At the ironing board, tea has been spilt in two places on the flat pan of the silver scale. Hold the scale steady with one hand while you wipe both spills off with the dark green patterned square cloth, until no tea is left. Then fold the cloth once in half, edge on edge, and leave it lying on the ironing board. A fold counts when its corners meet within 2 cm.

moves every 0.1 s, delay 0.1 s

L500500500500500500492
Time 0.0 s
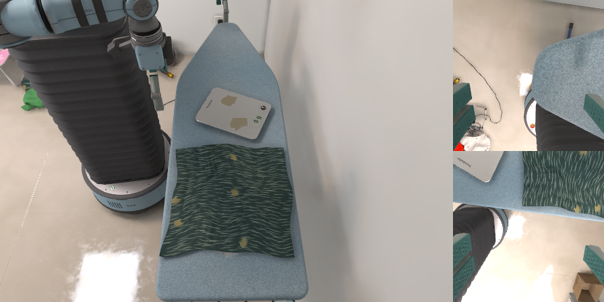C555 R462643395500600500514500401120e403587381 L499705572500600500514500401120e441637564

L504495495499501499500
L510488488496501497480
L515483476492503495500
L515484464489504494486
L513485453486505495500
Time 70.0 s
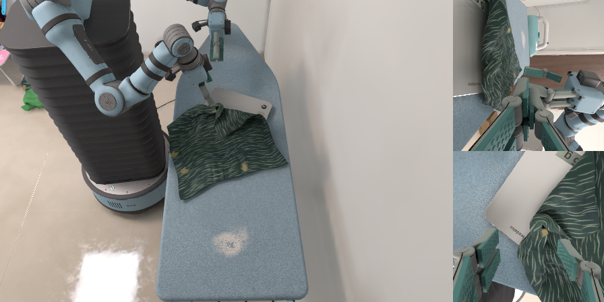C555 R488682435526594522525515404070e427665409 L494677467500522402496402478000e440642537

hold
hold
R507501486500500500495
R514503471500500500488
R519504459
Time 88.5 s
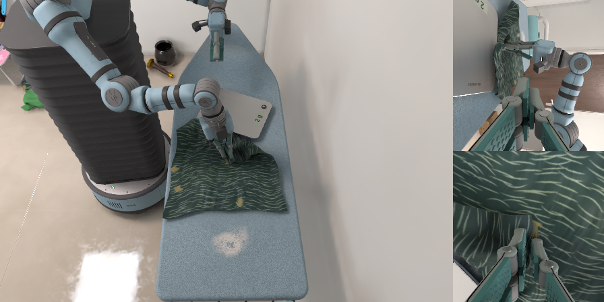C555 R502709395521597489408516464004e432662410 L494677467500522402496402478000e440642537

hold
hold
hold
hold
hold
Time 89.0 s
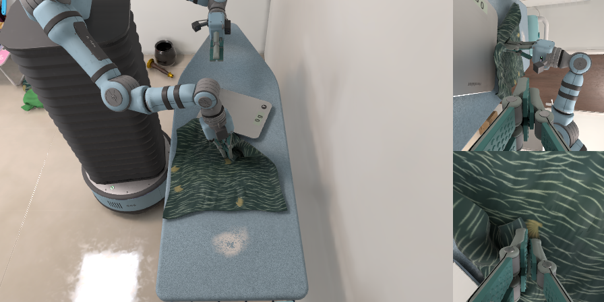C555 R502709395521597489408516464002e432662410 L494677467500522402496402478000e440642537

hold
hold
hold
hold
hold
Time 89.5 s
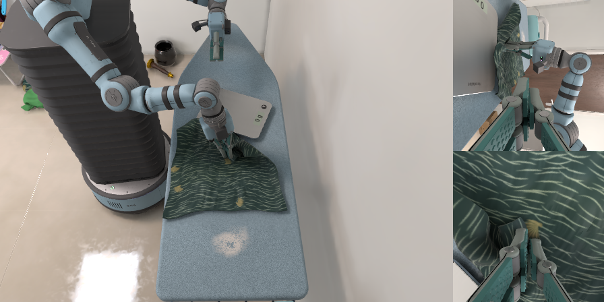C555 R502709395521597489408516464002e432662410 L494677467500522402496402478000e440642537

hold
hold
hold
hold
hold
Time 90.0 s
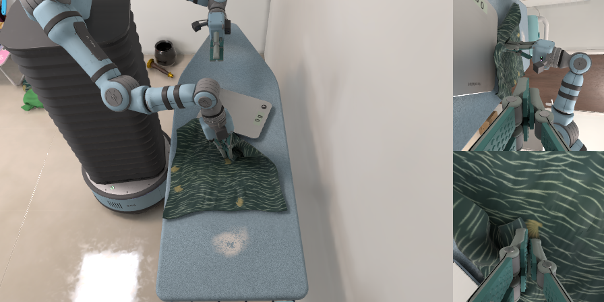C555 R502709395521597489408516464002e432662410 L494677467500522402496402478000e440642537

hold
hold
hold
hold
hold
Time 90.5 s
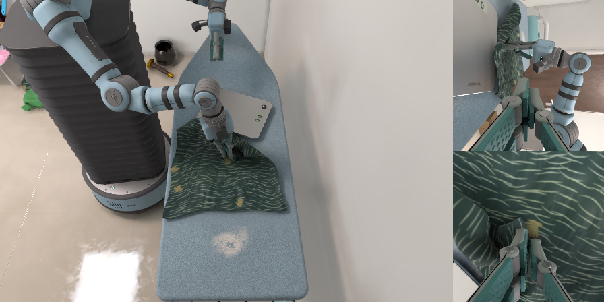C555 R502709395521597489408516464002e432662410 L494677467500522402496402478000e440642537

hold
hold
hold
hold
hold
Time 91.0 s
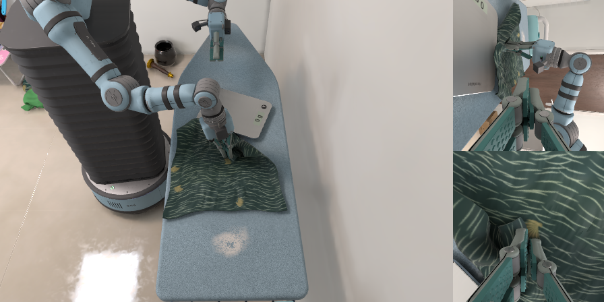C555 R502709395521597489408516464002e432662410 L494677467500522402496402478000e440642537

hold
hold
hold
hold
hold
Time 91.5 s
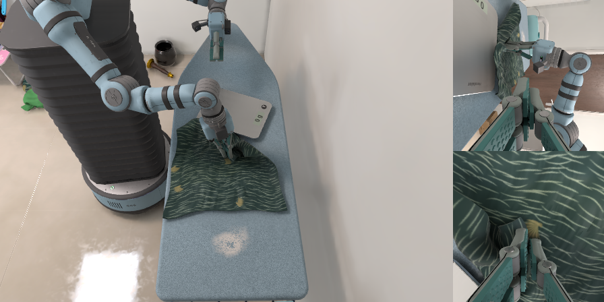C555 R502709395521597489408516464002e432662410 L494677467500522402496402478000e440642537

hold
hold
hold
hold
hold
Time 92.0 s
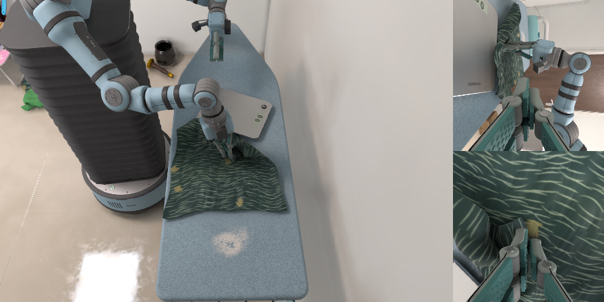C555 R502709395521597489408516464002e432662410 L494677467500522402496402478000e440642537

hold
hold
hold
hold
hold
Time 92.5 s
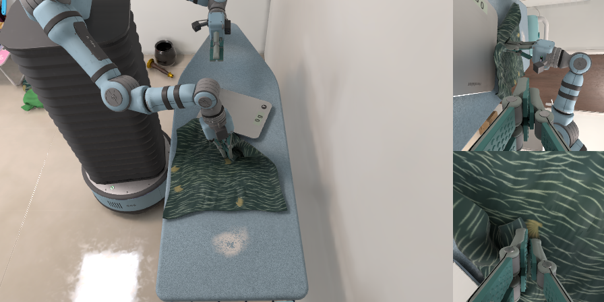C555 R502709395521597489408516464002e432662410 L494677467500522402496402478000e440642537

hold
hold
hold
hold
hold
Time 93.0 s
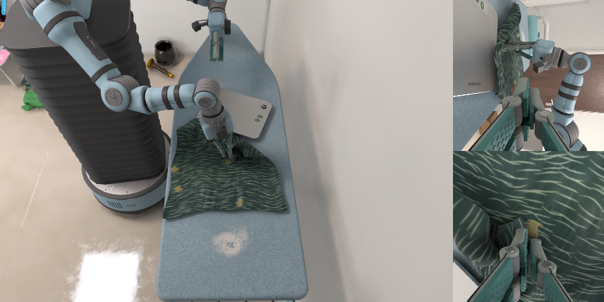C555 R502709395521597489408516464002e432662410 L494677467500522402496402478000e440642537

hold
hold
hold
hold
hold
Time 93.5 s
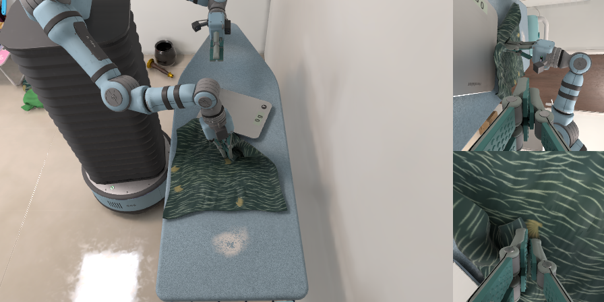C555 R502709395521597489408516464002e432662410 L494677467500522402496402478000e440642537

hold
hold
R501493502499496500500
R502484505498491501500
R504478508497487501500
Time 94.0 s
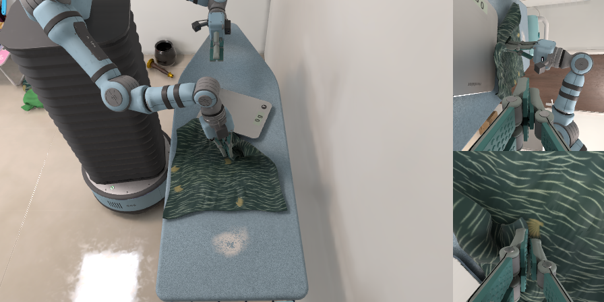C555 R503707396522597489409516461002e432662410 L494677467500522402496402478000e440642537

R506476510497485500500
R508478512497484500500
R510481514496483500500
R512485516495483501500
R514487518495483500500
